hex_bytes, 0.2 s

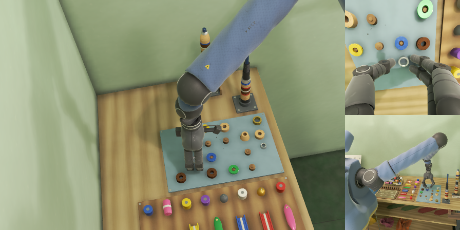R -52 1190 716, 1 100 -1, -7 -1 -100, 36, tips 0 -30 176, 15 29 178, -15 28 178. Base. Camera 1220, -9 80 60, 99 11 0

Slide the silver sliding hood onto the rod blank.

8077FF866800800800C40800800800800800800800800800800800800
